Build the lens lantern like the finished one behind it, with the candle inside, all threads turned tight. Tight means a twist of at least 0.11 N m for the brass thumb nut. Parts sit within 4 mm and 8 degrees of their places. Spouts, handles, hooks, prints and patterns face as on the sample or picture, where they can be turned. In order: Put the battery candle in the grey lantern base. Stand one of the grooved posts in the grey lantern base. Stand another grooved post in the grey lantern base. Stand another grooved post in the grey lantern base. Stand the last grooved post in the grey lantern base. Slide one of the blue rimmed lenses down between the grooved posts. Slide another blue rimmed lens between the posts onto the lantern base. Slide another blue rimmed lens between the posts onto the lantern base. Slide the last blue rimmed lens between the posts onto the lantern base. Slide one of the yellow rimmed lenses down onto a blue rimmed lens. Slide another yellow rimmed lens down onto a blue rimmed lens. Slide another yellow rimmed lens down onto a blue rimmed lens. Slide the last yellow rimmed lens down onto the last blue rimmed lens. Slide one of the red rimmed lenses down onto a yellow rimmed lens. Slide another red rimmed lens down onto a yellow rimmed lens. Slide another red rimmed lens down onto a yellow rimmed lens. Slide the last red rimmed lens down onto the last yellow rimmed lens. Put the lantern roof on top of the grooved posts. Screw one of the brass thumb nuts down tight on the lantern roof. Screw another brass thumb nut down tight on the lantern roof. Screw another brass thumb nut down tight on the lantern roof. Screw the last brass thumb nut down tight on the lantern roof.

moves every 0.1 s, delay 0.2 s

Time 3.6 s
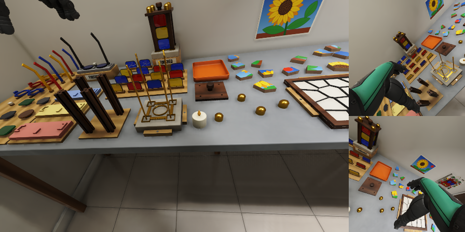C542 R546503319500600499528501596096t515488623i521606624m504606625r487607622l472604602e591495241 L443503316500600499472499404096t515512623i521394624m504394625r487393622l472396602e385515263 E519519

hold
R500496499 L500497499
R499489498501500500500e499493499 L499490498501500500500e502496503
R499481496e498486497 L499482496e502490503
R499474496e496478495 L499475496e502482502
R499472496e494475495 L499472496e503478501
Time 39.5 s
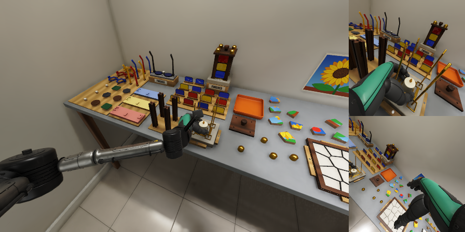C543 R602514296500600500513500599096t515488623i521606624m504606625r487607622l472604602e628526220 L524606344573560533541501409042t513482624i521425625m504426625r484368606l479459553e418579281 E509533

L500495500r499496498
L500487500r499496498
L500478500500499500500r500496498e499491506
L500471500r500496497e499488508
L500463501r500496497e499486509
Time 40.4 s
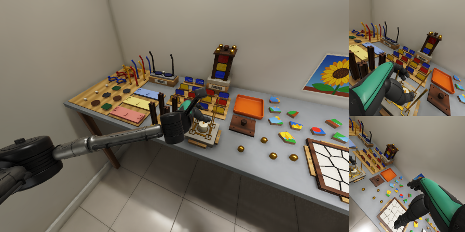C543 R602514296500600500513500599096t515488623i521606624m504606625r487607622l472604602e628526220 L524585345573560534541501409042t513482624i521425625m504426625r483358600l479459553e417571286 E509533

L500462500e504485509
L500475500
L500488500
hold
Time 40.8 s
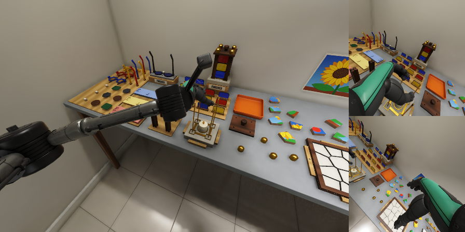C543 R602514296500600500513500599096t515488623i521606624m504606625r487607622l472604602e628526220 L524569344573560533541500409042t513482624i521425625m504426625r483355598l479459553e419565290 E509533

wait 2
Lt500504501i499496501m500504499r500501502
Lt500512502i497486502m501519487r500519514
Lt501522501i495476500m501526471r503571520l500501502
Lt502523498i495477497m502523457r507598485l500501504
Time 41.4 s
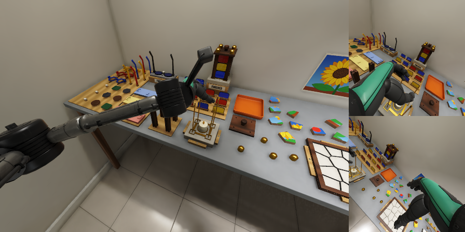C543 R602514296500600500513500599096t515488623i521606624m504606625r487607622l472604602e628526220 L524568344573560533541500409046t513487625i520419627m504434621r483360603l479459553e419565290 E509533

Lt502517497m501512468r507576451l500502505
Li498494498l500501505
Lt500504499m501501494
Lm500499495l500500501
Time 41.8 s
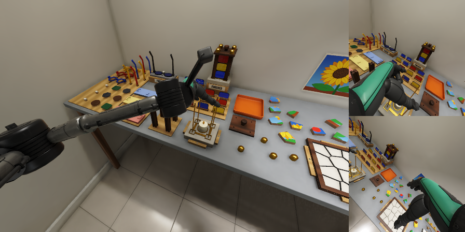C543 R602514296500600500513500599096t515488623i521606624m504606625r487607622l472604602e628526220 L524569344573560533541500409069t515511623i515398625m506457578r490460569l479461559e419565290 E509533

Lr500500498
L500499500t500493501i500503501
L498494503499502502500t500489501i500509501
L494491507498505506500t500488501i500512501
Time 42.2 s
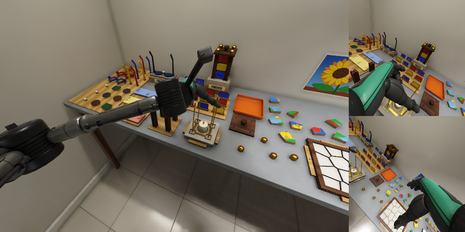C543 R602514296500600500513500599096t515488623i521606624m504606625r487607622l472604602e628526220 L524569344573560533541500409070t515510624i515395624m506456574r490460567l479461559e419565290 E509533

L486494515496511513500t500487500i500512500
L479502522495518520500t500488500i500512500
L473506528495524527500t500487500i500513500
L470508529496527531500t500487500i500513500
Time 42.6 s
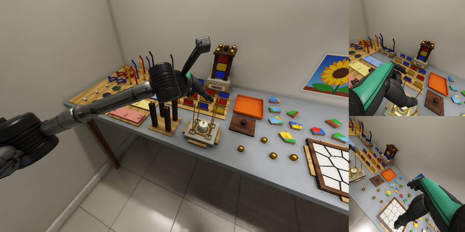C543 R602514296500600500513500599096t515488623i521606624m504606625r487607622l472604602e628526220 L517568350563576516523501403042t515492624i515414625m506456574r490460566l479461559e415558291 E509533

L470509527499529534500t500489500i500512500
L471510523502529534500t500493499i500507499r500500499
L474510518505528532500t500502500i500501500
L476510513507524527500t500499500i500501500
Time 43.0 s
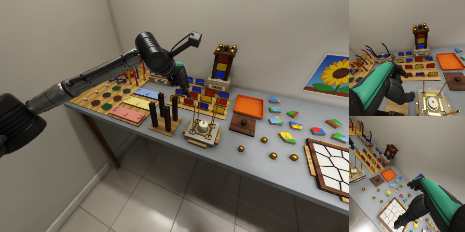C543 R602514296500600500513500599096t515488623i521606624m504606625r487607622l472604602e628526220 L506572358530595496487500401024t515480624i515426625m506456574r490460566l479461559e416548294 E509533

L483512507506517519500t501493499i501508499
L489514504504510511500t501480496i502520496m500500497r500500497l500500498
L495510501502505505500t500499500i499500500m500500501r500500501l500499500
Lm500500501r500500501l500500501
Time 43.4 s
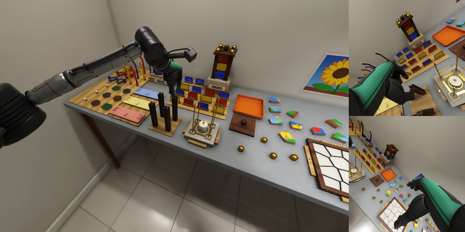C543 R602514296500600500513500599096t515488623i521606624m504606625r487607622l472604602e628526220 L497577362502600499462499407012t516473623i516435624m506456573r490460565l479461559e417546294 E509533

Lt499510502
Li500496501
hold
hold
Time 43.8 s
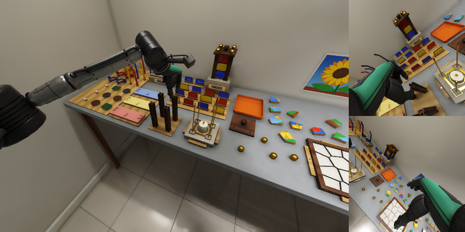C543 R602514296500600500513500599096t515488623i521606624m504606625r487607622l472604602e628526220 L497578362500600499461499408022t515479624i515428625m506456574r490460566l479461560e416546294 E509533

L501507499t500493500i500505500
L501513499t500488500i500511500e498502499
L500517499t500488500i500512500
L499513499t500498499i500503499
L500509499t501492498i501509497m500500499r500500499l500500499
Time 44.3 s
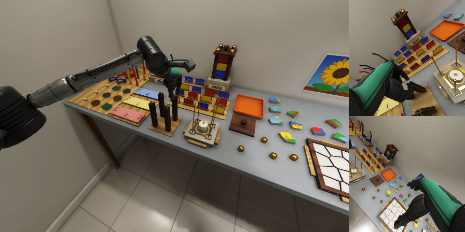C543 R602514296500600500513500599096t515488623i521606624m504606625r487607622l472604602e628526220 L497583362500600499461499408006t515468624i515438626m506456574r490460566l479461560e416547294 E509533

Lt501485495i502515495m500500497r500500497l501500497
Lt502481494i503518494
Lm500500497r500500497l501499497
Lt502482494m500500497r500500497l501499497
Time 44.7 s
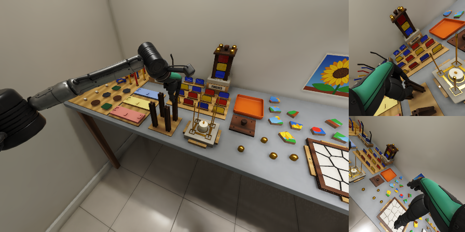C543 R602514296500600500513500599096t515488623i521606624m504606625r487607622l472604602e628526220 L497584362500600499461500408004t515467624i516440625m506456571r490460563l479461557e416548294 E509533

L500499500m500500497r500500497
L500490500m500500497r500500497l500500498
L500479500
L500466500m500500497r500499497l500500498
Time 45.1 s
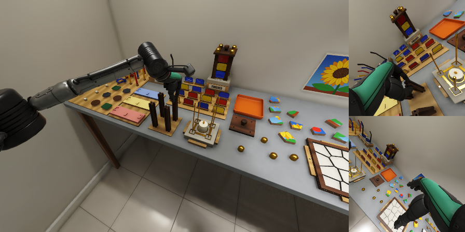C543 R602514296500600500513500599096t515488623i521606624m504606625r487607622l472604602e628526220 L497582362500600499461499408004t515467624i516440625m506456568r490460560l479460554e416547294 E509533

L500458500
L502450500m500500497l500499498
L507446499m500500497r499499499e513474506
L520448495500500501500e522472508
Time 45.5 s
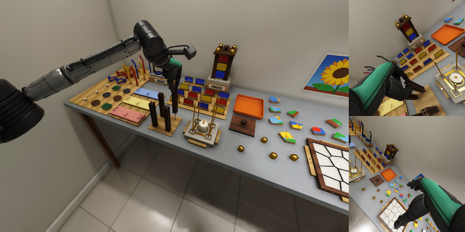C543 R602514296500600500513500599096t515488623i521606624m504606625r487607622l472604602e628526220 L498565362501600499461500408004t515467624i516440625m506456564r491459557l479460552e418542295 E509533

L533453491500500502500e534472510
L543460488499500503500m500499499r500499499l500499499e542475509
L545462488e546474507
L540469488499500502500e541478503
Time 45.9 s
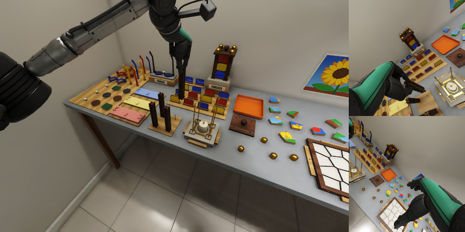C543 R602514296500600500513500599096t515488623i521606624m504606625r487607622l472604602e628526220 L509549359498600499460498408004t515467624i516440625m506456563r490458557l478459551e430531299 E509533

L531477490e531484500
L519492494500500501500e517492499
L510504497
hold
